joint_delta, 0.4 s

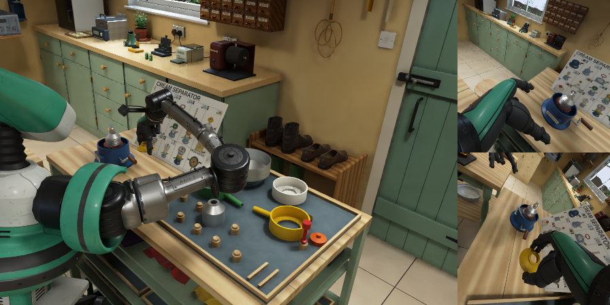R joints 113 59 -83 113 92 -68 19, 511 -134 173, -1 1 -100, 79 61 0, 52, tips 15 13 125, 24 80 125, 6 80 125, -10 41 61, -21 40 55. L joints 47 76 -26 113 84 -42 67, 577 242 171, 25 -78 -57, -95 -31 1, 96, tips 15 12 123, 23 -106 124, 6 -106 125, -10 -40 66, -21 -39 60. Torso joints 193. Base. Camera -562 -569 738, 88 13 -45, 17 -98 5

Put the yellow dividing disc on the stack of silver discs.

R527297473324443492594485t500505499i500497500m500499499r500500500l500500500 L500500501500501500499500t500500500i499500500m500500500r500500500l501500501 B500500500
